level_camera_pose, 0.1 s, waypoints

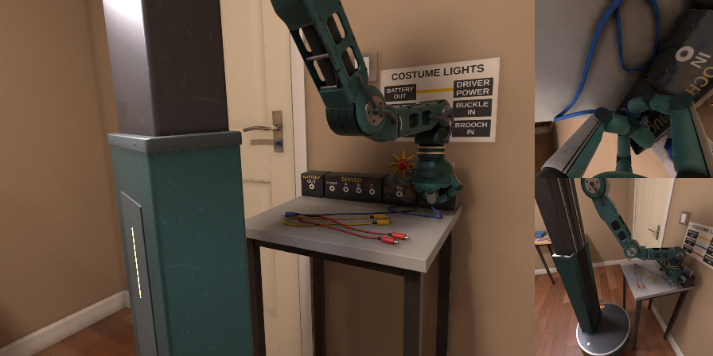R 422 252 909, 32 82 47, 46 -57 68, 21, tips 0 29 104, 13 8 134, -11 6 133. Base. Camera 273, -1 18 98, 100 5 0
R606563477532582547546443568021t500500500i500500500m500500500 B500500500

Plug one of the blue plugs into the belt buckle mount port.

R605563477533581548546442567007i492495495m507496495
